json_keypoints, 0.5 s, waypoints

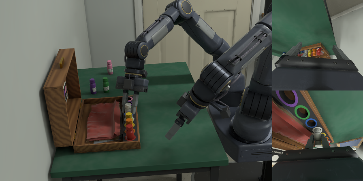R 526 158 67, 19 44 -88, -91 41 0, 25. L 374 350 110, 45 -27 -85, 52 85 0, 110. Base. Camera 508 1302 734, -1 -89 -46, -100 4 -6
{"right": {"points": [503.2, 105.2, 172.3, 546.9, 148.3, 66.8, 506.0, 166.8, 66.9]}, "left": {"points": [320.5, 381.7, 212.1, 407.8, 405.1, 109.9, 340.5, 294.3, 109.4]}, "base": [0.0, 0.0, 0.000]}

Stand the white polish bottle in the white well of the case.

{"right": {"points": [502.8, 105.0, 167.2, 544.9, 148.9, 61.7, 507.4, 165.8, 61.8]}, "left": {"points": [320.5, 381.5, 212.2, 407.8, 405.0, 110.0, 340.5, 294.2, 109.4]}, "base": [0.0, -0.1, 0.000]}
